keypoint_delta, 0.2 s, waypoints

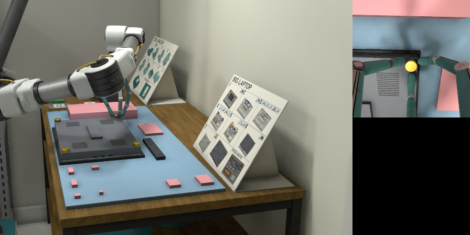R -216 493 1827, 0 100 0, 98 0 -21, 28, tips 0 -20 199, 18 11 200, -17 10 199. Base. Camera 553, 0 27 96, 100 -1 0

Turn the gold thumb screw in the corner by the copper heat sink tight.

R500500500507500474494500526t500501500i499500500m500500500 B500500500
